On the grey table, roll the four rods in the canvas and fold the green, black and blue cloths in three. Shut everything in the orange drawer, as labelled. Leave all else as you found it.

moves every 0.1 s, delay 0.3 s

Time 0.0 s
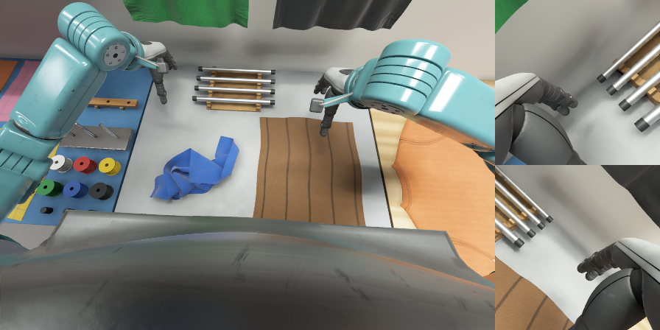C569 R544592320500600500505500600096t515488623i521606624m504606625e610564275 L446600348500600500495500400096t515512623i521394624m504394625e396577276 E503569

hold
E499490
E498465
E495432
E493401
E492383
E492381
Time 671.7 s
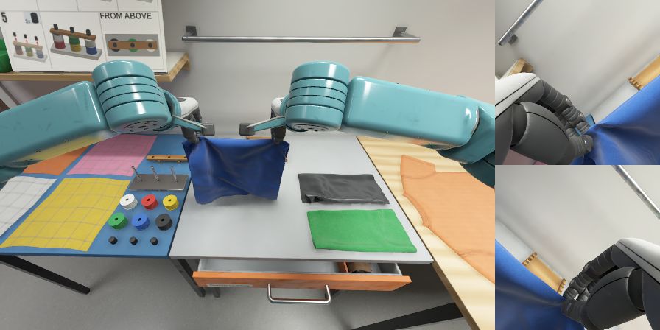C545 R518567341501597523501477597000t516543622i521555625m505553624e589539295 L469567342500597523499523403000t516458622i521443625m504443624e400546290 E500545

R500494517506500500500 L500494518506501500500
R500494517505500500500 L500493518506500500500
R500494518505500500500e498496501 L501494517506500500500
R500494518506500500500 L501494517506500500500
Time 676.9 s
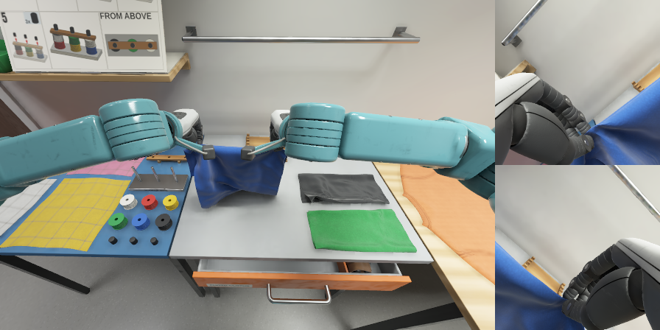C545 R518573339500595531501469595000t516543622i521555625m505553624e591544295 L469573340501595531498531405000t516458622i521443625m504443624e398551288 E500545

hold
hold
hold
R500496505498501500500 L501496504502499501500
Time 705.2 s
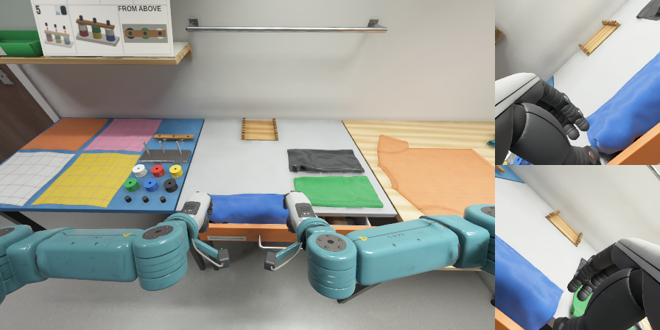C545 R528611314501594534501466594032t515523624i521570625m504570625e600572284 L474611312500597525498525403020t515471625i521436625m504436625e400580279 E500545

B464495499
R500501501 B475497500
L500501501500500500500 B487499500
hold
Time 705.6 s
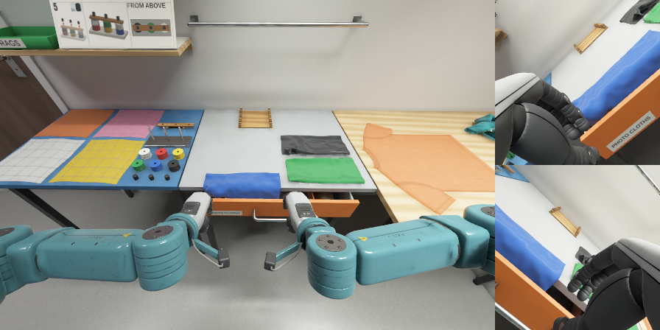C545 R528611315501594535501465594032t515523624i521570625m504570625e600572283 L474611312500597525498525403020t515471625i521436625m504436625e400580278 E500545

hold
hold
hold
L500500500
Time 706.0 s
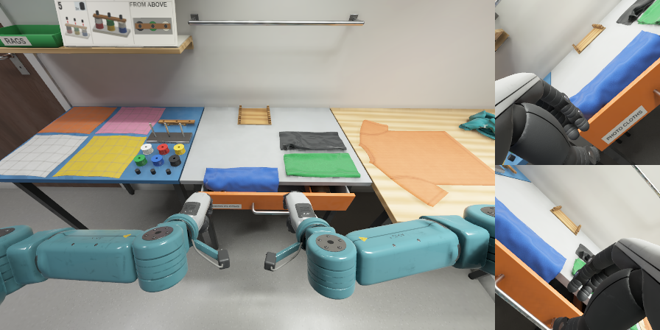C545 R528611314501594534501466594032t515523624i521570625m504570625e600572280 L474611312500597525498525403020t515471625i521436625m504436625e400580275 E500545

hold
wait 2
R498501515m500501500 L499501515501500500500
R496502530501500500500 L498502531503500500500
R495502537502500500500 L497502537503500500500
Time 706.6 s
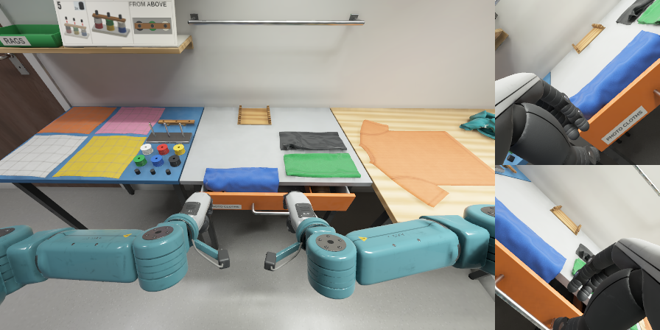C545 R528611314501594534501466594032t515523624i521570625m504570625e600572280 L474611312500597525498525403020t515471625i521436625m504436625e400580275 E500545

R496501537e495492508 L497502536503500500500e499492505
R496501536e494491509 L498502536504500499500e501493506
R495501536502500501500e493494508 L498503537504500499500e502495506
R496501536 L498503536503500500500e504496506
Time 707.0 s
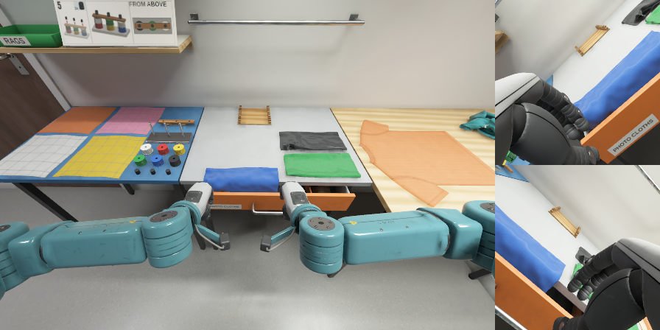C545 R526612325501594535501465594033t515523624i521570625m504571625e599571282 L473611322500596528498528404020t515471625i521436625m504436625e400578276 E500545

R496501536502499500500 L497502536503500500500e505496506
R496501536 L498502536504500500500e506497506
R495502536502500500500 L498502536504500500500e508498507
R495502536 L498502536504500499500e508498507
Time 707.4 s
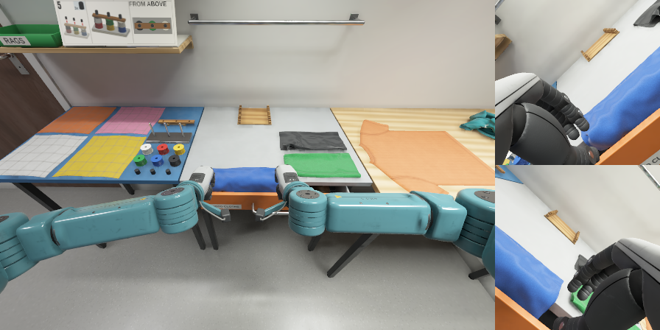C545 R524612340501593537502463593033t515523624i521570625m504571625e596568285 L472613338500595532499532405020t515471625i521436625m504436625e401575279 E500545

R496502535 L498502535504500499500e509498507
R496503532502500501500 L498504532503500500500
R497505528 L498505528503500500500
R497508522 L498508523
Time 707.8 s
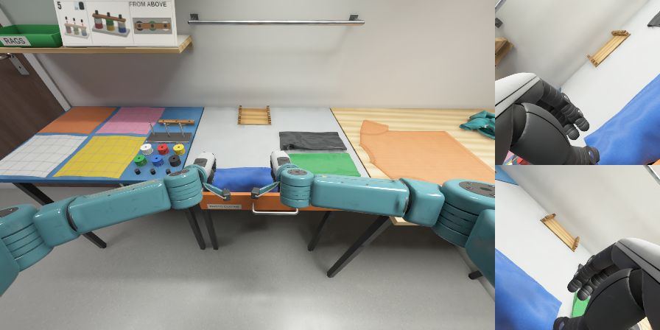C545 R523613356501592539501461592033t515523624i521570625m504571625e590566289 L471613354500593537499537407020t515471625i521436625m504436625e404574282 E500545

R497509518 L498510519
R498511514 L499511514
R499512511 L499511510
R499511508 L499511507
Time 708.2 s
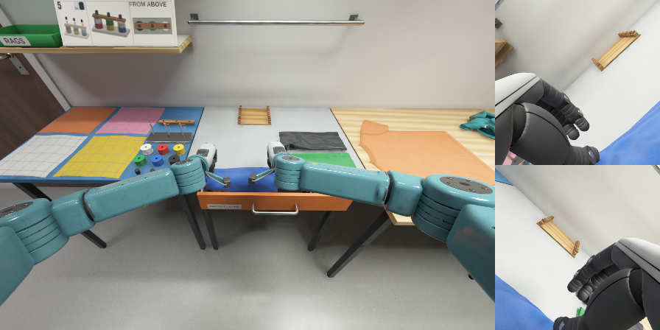C545 R521615369500592540501460592033t515523624i521570625m504571625e584567291 L470616367500592540499540408020t515471625i521436625m504436625e408574285 E500545

R500510505 L499511506
R500509503 L500510504
R500509502 L500508502
R499508501 L500507500
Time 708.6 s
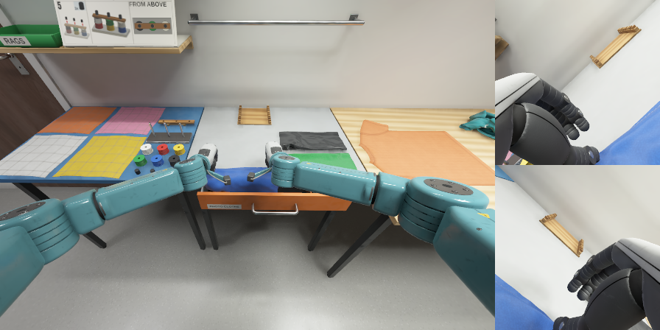C545 R520620374500592540501460592033t515523624i521570625m504571625e580569292 L470621372500591540499540409020t515471625i521436625m504436625e412576285 E500545

R500507500 L500507500e501500500
L500505500
hold
hold
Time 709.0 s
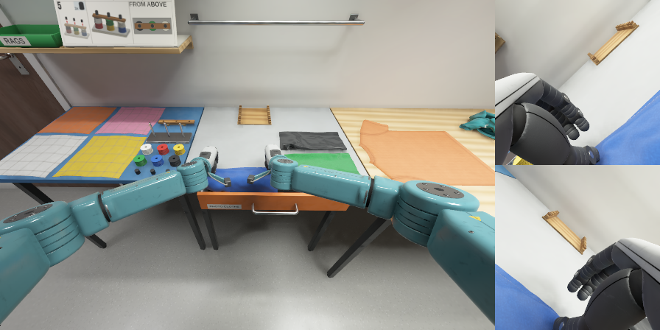C545 R520624375500591540501460591033t515523624i521570625m504571625e578571292 L470624373500591541499541409020t515471625i521436625m504436625e413577285 E500545

hold
R500501500
L500501500
R500501501
R500502501 L500502501
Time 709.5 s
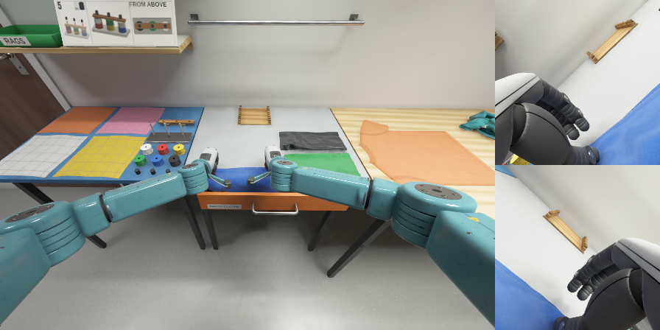C545 R520625375500591540501460591033t515523624i521570625m504571625e578571291 L470626373500591541499541409020t515471625i521436625m504436625e413577285 E500545

hold
R500502501
R500502502 L500502502
R500501504 L500501504t500501500
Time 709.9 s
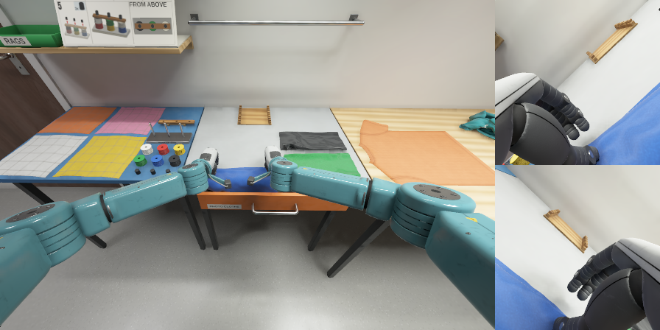C545 R520625375500591540501460591032t515523624i521570625m504571625e577572291 L470626374500591541499541409020t515470624i521436625m504436625e414577286 E500545

R500501506t500499500 L500501506
R500501507 L500501507
R500500507 L500500508
R500500508t500498501 L500499508
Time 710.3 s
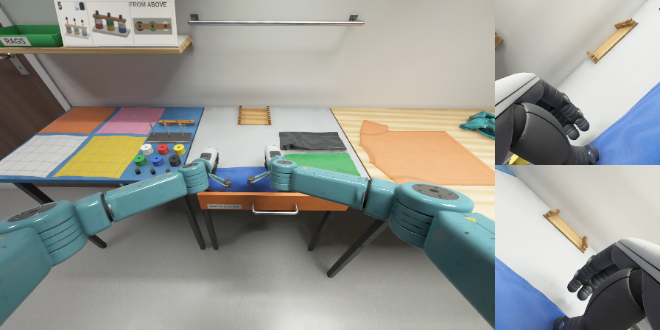C545 R520625376500591540501460591032t515524624i521570625m504571625e577572292 L470626375500591541499541409019t515470624i521436625m504436625e414577286 E500545

R500499509 L500499509
R500499509 L500499509t500501500
R500499509 L500499510t500501500
R500499509 L500500510
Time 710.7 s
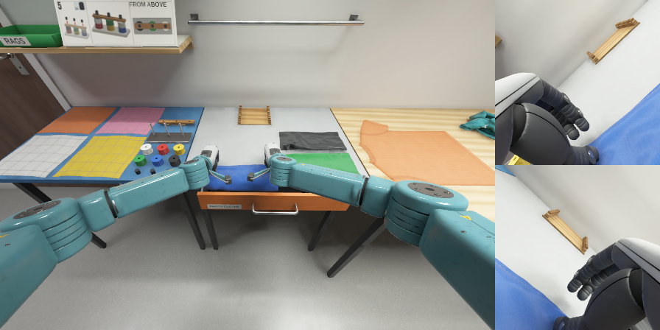C545 R520625379500592540501460592033t515523624i521570625m504571625e575571292 L470626378500592540499540408020t515470624i521436625m504436625e416577287 E500545

R500499509t501500500 L500500509
R500499508 L500500508
R500500507 L500501507t500499500
R500501506 L500501506
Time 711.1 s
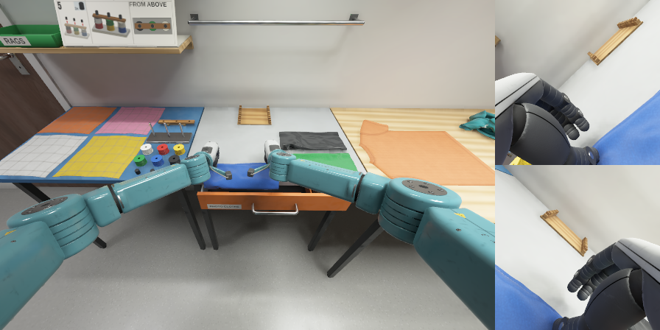C545 R520625383500592540501460592034t515522625i521570625m504571625e572570293 L470626382500591540499540409021t515471624i521436625m504436625e419576288 E500545

R500501505t500501500 L500501505
hold
Rt499501499
hold
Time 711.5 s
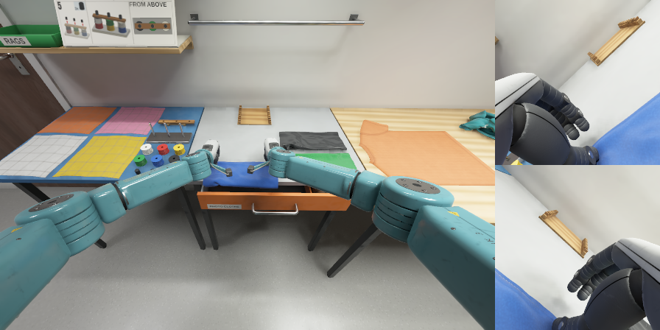C545 R520625386500592540501460591034t516522625i521570625m504571625e569570294 L470626385500591540499540409020t515470624i521436625m504436625e421575289 E500545

L500501500
R500499500 L500499500t500501500
R500494499 L500494499
R500489497m500499500 L500490497t500506500i500495500m500496500
R500487493502500500500 L500487493501500500500t500508500i500492500m500492500
R500487489503499499500 L500485489
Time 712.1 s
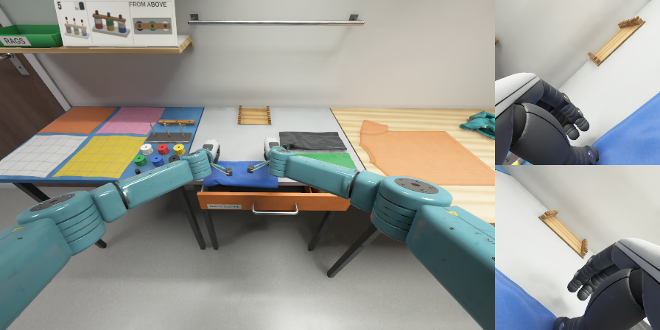C545 R520624386500591540501460591032t515523624i521570625m504571625e569570294 L470625385500591540499540409020t515470624i521436625m504436625e422575290 E500545

R500486484503500499500 L499484485502500500500
R500487480504500500500 L500484481
R501490475505500500500e520502494 L500485477502500500500
R502495471506500500500e520504492 L500488475502500500500e482499492
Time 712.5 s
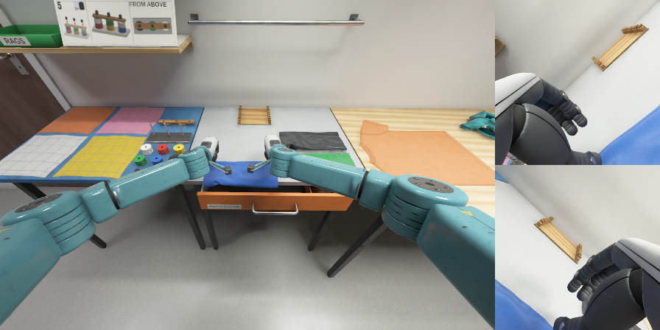C545 R521619383501590543500457590032t515523624i521570625m504570625e574569293 L470619381500591542499542409034t515478624i521428625m504428625e418574289 E500545

R502499467507500500500e519509489 L499491472502499500500e483500491
R503503464508500500500e518513487 L498493471502499500500e484502490
R503505462508500500500e516514486 L498495470502500500500
R503506462508500500500e514515485 L498496469
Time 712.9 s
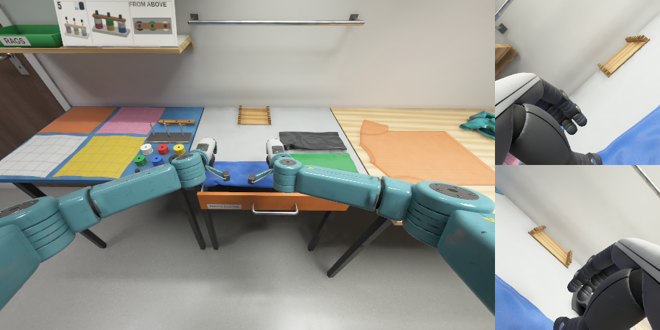C545 R521615372501586551501449586032t515523624i521570625m504570625e582570291 L470613371500589545499545411036t515478624i521428625m504428625e410574286 E500545

R503507461509500500500e512515484 L499496469501500500500
R504508462509500500500e510515484 L499496470502500500500
R503509464509500499500e507515485 L499497471502500500500
R503512467509500499500e504516485 L499497473502500500500
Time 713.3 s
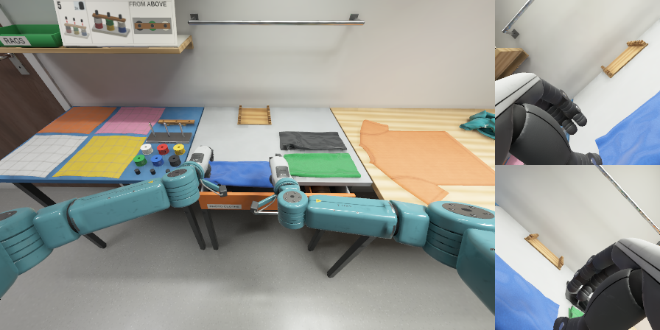C545 R522616356500579561501439579032t515523624i521570625m504570625e589576284 L469611358500588547499547412036t515478624i521428625m504428625e403575281 E500545

R503516471511500500500e500518485 L499498476502500500500
R503521475513500500500e496519485 L499499479503500500500
R502525480514500500500e490521486 L500500482503500500500
R501527483515500500500e486521486 L500501484504500500500
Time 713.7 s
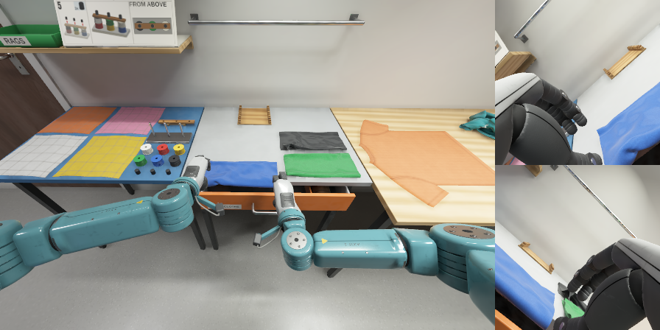C545 R524620341501570572500428570032t515523624i521570625m504570625e593582278 L468609346501586551499551414036t515478624i521428625m504428625e398577276 E500545

R502528485515500500500e483521486 L500501486504500501500
R501527487514500500500e480520487 L500500487503500500500
R501527491512500500500e478518489 L500501489503500500500
R501525495510500500500 L500501492503500500500
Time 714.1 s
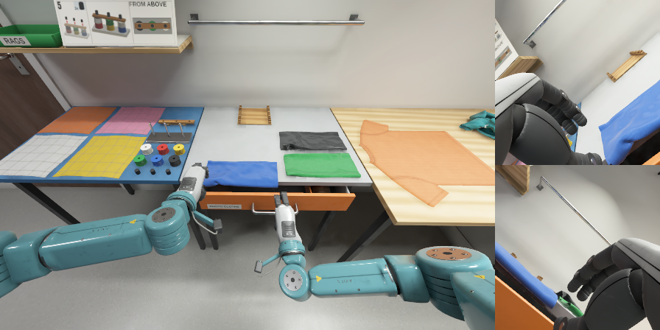C545 R525630333500553585500415553032t515523624i521570625m504570625e589591271 L468609338501583555499555417036t515478624i521428625m504428625e396579272 E500545

R500524498508500500500 L500501495503500500500
R500523500507501500500 L500501497502500500500
R500523501507501500500 L500500498502500500500
R500519502506500499500 L500500498502500500500
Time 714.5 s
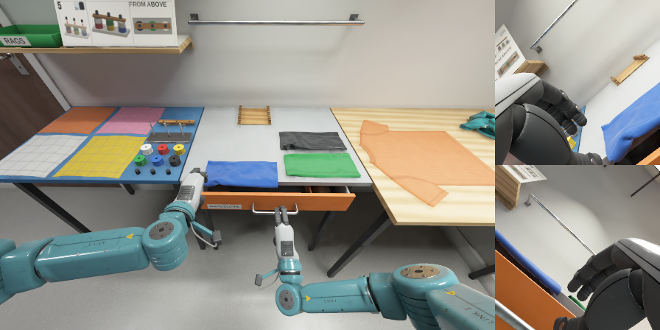C545 R525641330500537593500407537032t515523624i521570625m504570625e581599266 L468609334501581559499559419036t515478624i521428625m504428625e395581270 E500545

R501510501503500499500
hold
hold
R500500501500500500500
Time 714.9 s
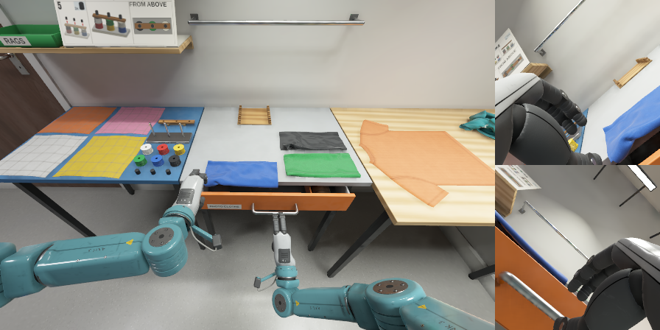C545 R525649330501527596500404527032t515523624i521570625m504570625e568604262 L468609333501579561499561421036t515478624i521428625m504428625e395582269 E500545

hold
hold
hold
hold
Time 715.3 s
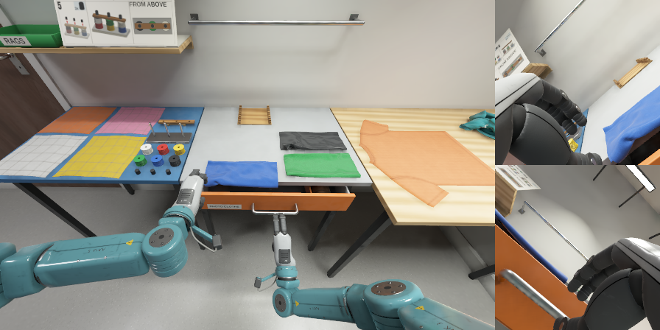C545 R525649330501527596500404527032t515523624i521570625m504570625e567605261 L468609333501579561499561421036t515478624i521428625m504428625e395582269 E500545

R500500502
R500501504
R500501505
R500501505
R500501506
R500501506
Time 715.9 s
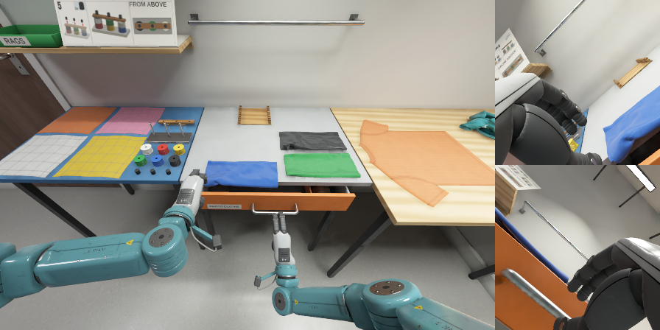C545 R525650331501527596500404527032t515523624i521570625m504570625e567605261 L468609333501579561499561421036t515478624i521428625m504428625e395582269 E500545

R500501506
R500501505499501501500
R500501505
R500501505500500500500
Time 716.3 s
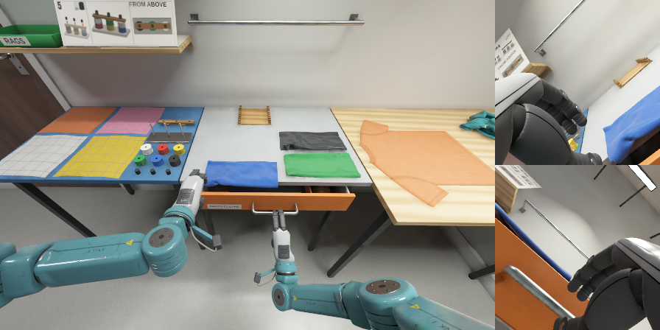C545 R525650334501527596500404527032t515523624i521570625m504570625e565605262 L468609333501579561499561421036t515478624i521428625m504428625e395582269 E500545

R500501506
R500501506
R500501506
R500501505
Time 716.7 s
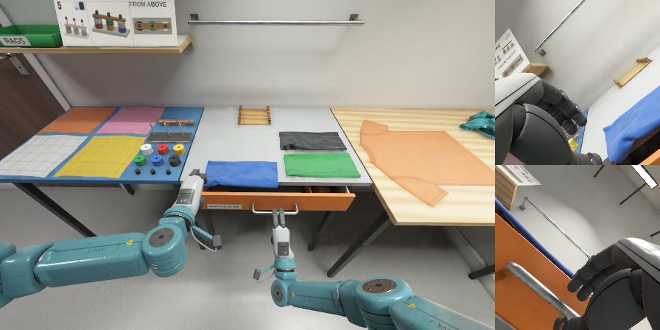C545 R525650336501527596500404527032t515523624i521570625m504570625e563605262 L468609333501579561499561421036t515478624i521428625m504428625e395582269 E500545

R500502505
R500502506
R500501505
R500501505
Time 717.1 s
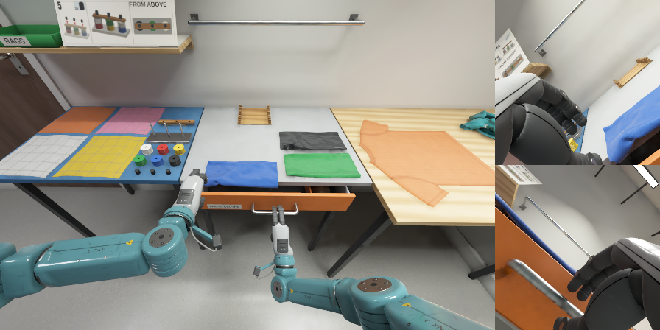C545 R525651339501527596500404527032t515523624i521570625m504570625e561604262 L468609333501579561499561421036t515478624i521428625m504428625e395582269 E500545

R500501504
hold
hold
Ri500499500m500499500
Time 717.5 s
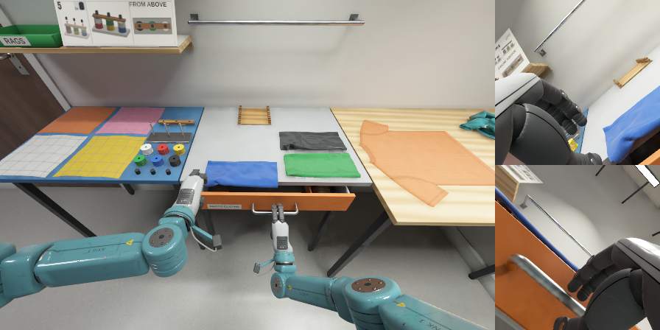C545 R525651341501527596500404527032t515523624i521570625m504570625e558604263 L468609333501579561499561421036t515478624i521428625m504428625e395582269 E500545

Rt500504500i500495500m500495500
Rm500495500
Ri500495500m500495500
Rt500503501i500495500m500495500
Rt500503501i500495500m500495500
Rt500504500i500495500m500495500
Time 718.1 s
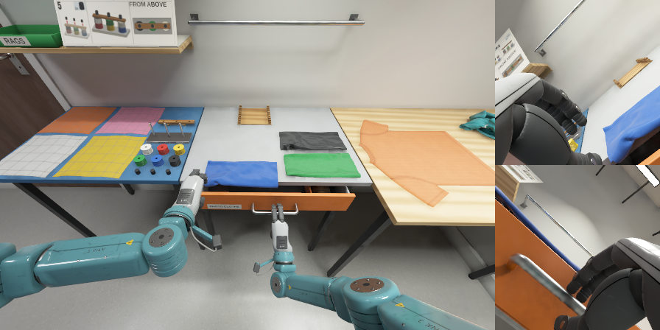C545 R525651341501527596500404527026t515526624i521567625m504566625e557604262 L468609333501579561499561421036t515478624i521428625m504428625e395582269 E500545

Rt500506500i500495500m500494500
Rt500506500i500495500m500494500
Rt500505500i500495500m500494500
Rt500506500i500494500m500494500
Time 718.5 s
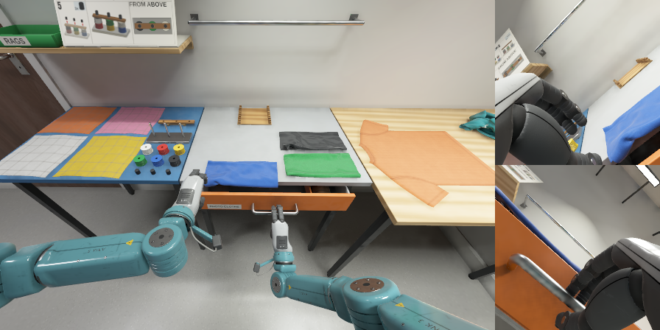C545 R525651341501527596500404527016t515529625i521561625m504561626e557604262 L468609333501579561499561421036t515478624i521428625m504428625e395582269 E500545

Rt500506500i500494500
Rt501508497i500495498m500497498
Rt502520492i499488494m500494496
Rt504530485i498482490m501491494
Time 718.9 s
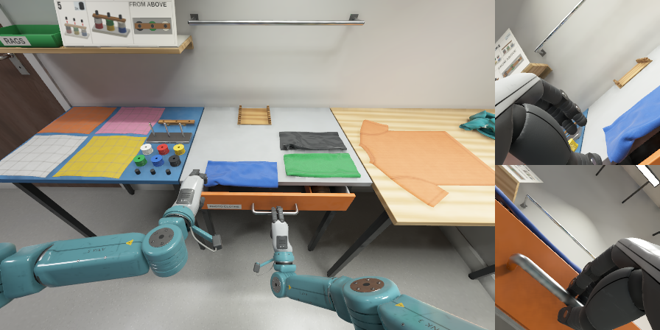C545 R525651341501527596500404527004t515535625i521555626m504554626e557604262 L468609333501579561499561421036t515478624i521428625m504428625e395582269 E500545

Rt504530485i498482490m501491494
Rt503529485i498482491m501491495
Rt503527487m500495498
hold
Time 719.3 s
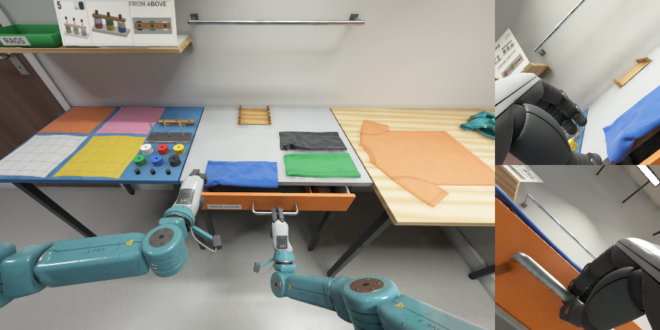C545 R525652341501528596500404528000t516539624i522551624m504551624e557604262 L468609333501579561499561421036t515478624i521428625m504428625e395582269 E500545

Rm500495497
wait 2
R500497498
R500497496
R500497494
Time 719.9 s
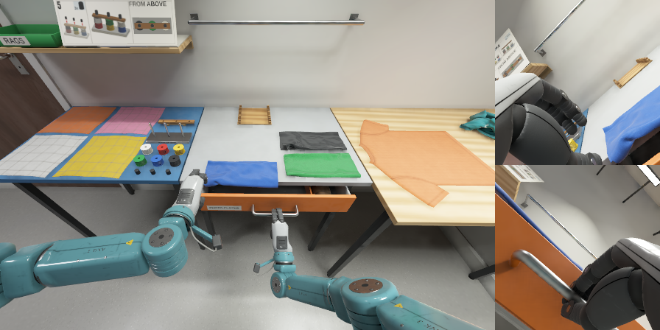C545 R525652341501528596500404528000t515541623i520549623m505547623e557604262 L468609333501579561499561421036t515478624i521428625m504428625e395582269 E500545

R500497493
R500497492
R500497491
R500497489
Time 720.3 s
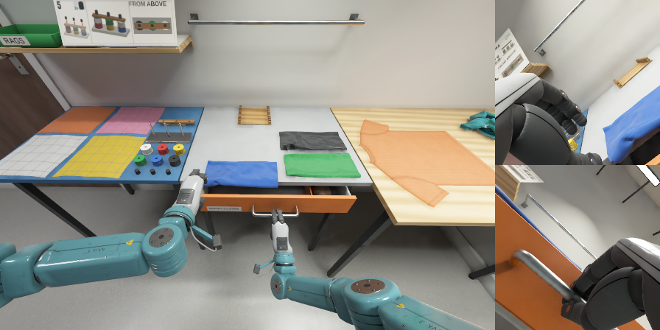C545 R525652340501528596500404528000t515540623i520549623m506547623e558605262 L468609333501579561499561421036t515478624i521428625m504428625e395582269 E500545

R500497487
R500497485
R500497485
R500497485
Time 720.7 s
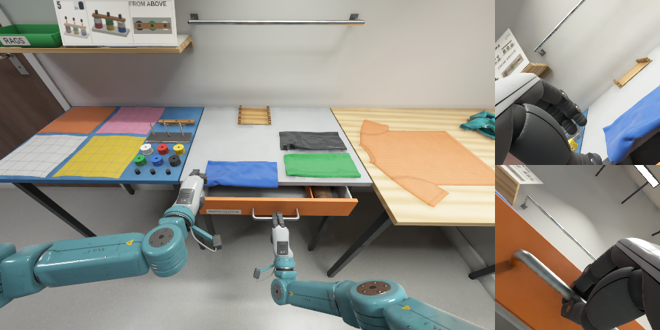C545 R525652336501528596500404528000t515541623i520549624m506547623e561605261 L468609333501579561499561421036t515478624i521428625m504428625e395582269 E500545

R500497485
R500497484
R500497484
R500497485
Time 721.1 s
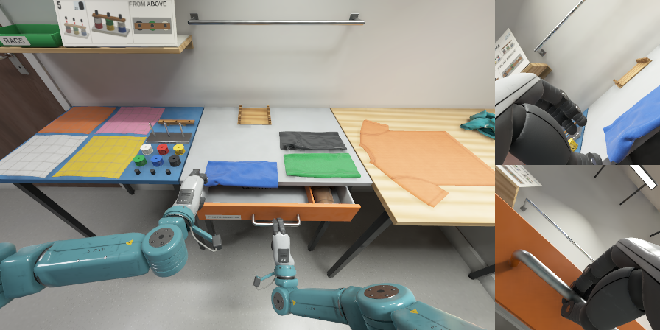C545 R525652330501528596500404528000t515540623i520549624m506547623e564606259 L468609333501579561499561421036t515478624i521428625m504428625e395582269 E500545

R500497485
R500497484
R500497484
R500497485
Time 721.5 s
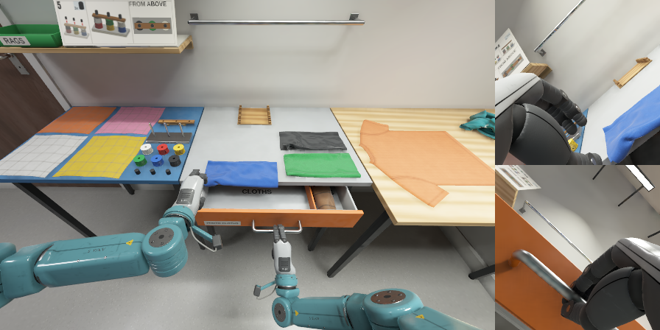C545 R525652325501528596500404528000t515540623i520549624m506547623e567607257 L468609333501579561499561421036t515478624i521428625m504428625e395582269 E500545

R500497485
R500497486
R500497488
R500497490
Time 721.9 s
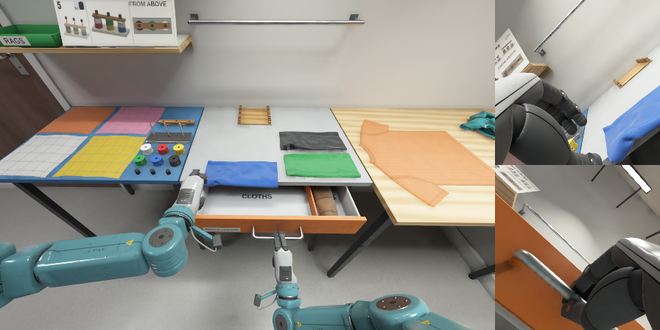C545 R525652319501528596500404528000t515541623i520549624m506547623e569607255 L468609333501579561499561421036t515478624i521428625m504428625e395582269 E500545

R500497491
R500497492
R500497492
R500497494
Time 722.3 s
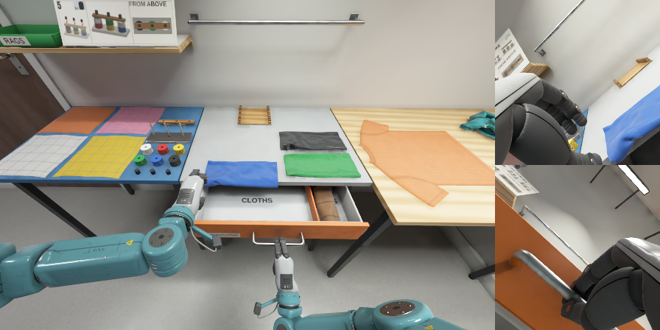C545 R525652314501528596500404528000t515541623i520549624m506547622e570608253 L468609333501579561499561421036t515478624i521428625m504428625e395582269 E500545

hold
hold
hold
hold
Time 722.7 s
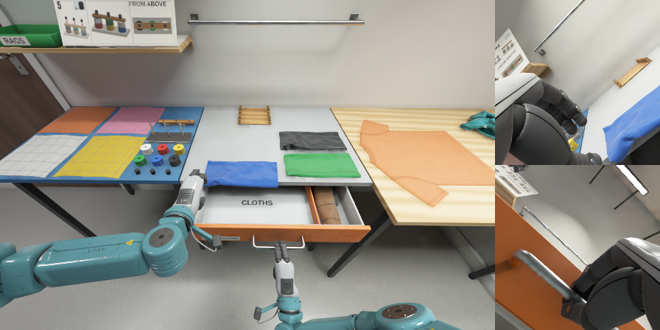C545 R525652311501528596500404528000t515541623i520549623m506547622e571608253 L468609333501579561499561421036t515478624i521428625m504428625e395582269 E500545

B499500500
B497500500
B495500500
B493500500
B492500500
B491500500
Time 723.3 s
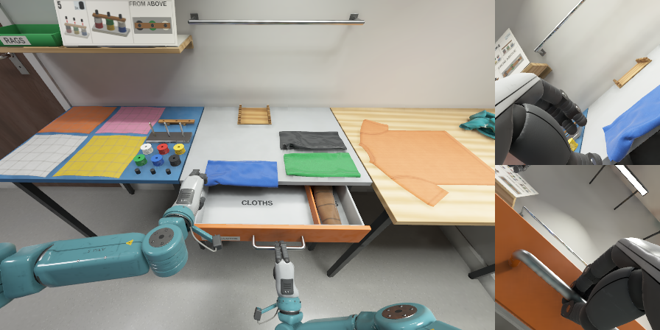C545 R525652311501528596500404528000t515541623i520549623m506547622e571608253 L468609333501579561499561421036t515478624i521428625m504428625e395582269 E500545

B489500500
B488500500
B487500500
B487500500
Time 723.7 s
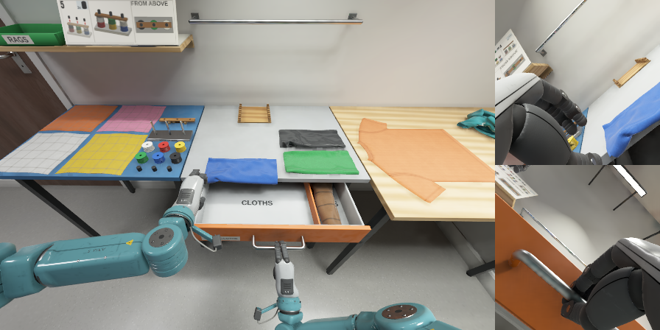C545 R525652311501528596500404528000t515541623i520549624m506547622e571608253 L468609333501579561499561421036t515478624i521428625m504428625e395582269 E500545

R501497498 B486500501
B485500501
B484500500
B484500500
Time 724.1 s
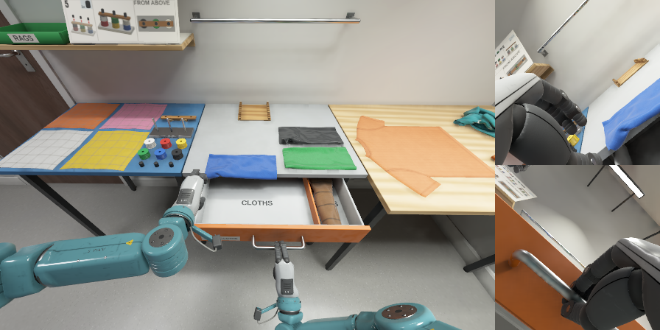C545 R525652311501528596500404528000t515541623i520549624m506547622e571608253 L468609333501579561499561421036t515478624i521428625m504428625e395582269 E500545

B484500500
B484500500
B484500500
B485500500
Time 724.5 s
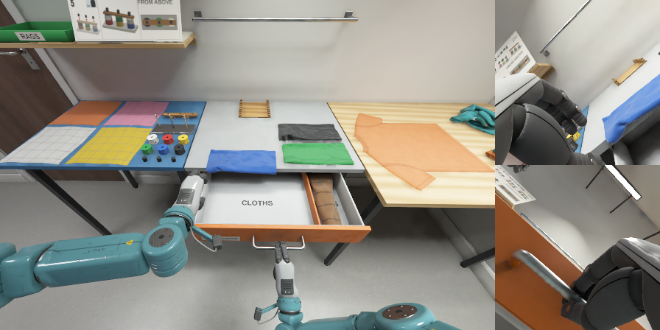C545 R525652311501528596500404528000t515541623i520549624m506547622e571608253 L468609333501579561499561421036t515478624i521428625m504428625e395582270 E500545

B485500500
B486500500
B486500500
B487500501
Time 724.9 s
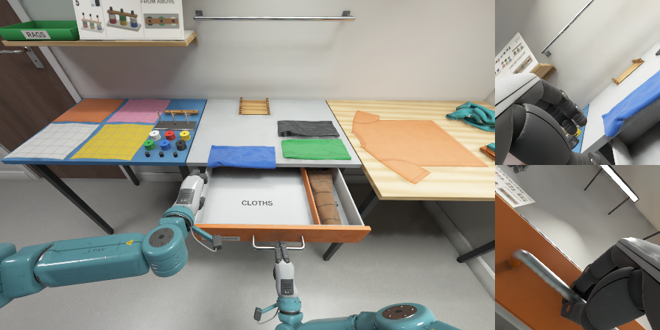C545 R525652311501528596500404528000t515541623i520549624m506547622e571608253 L468609333501579561499561421036t515478624i521428625m504428625e395582270 E500545

B488500501
B489500500
B491500500
B492500500
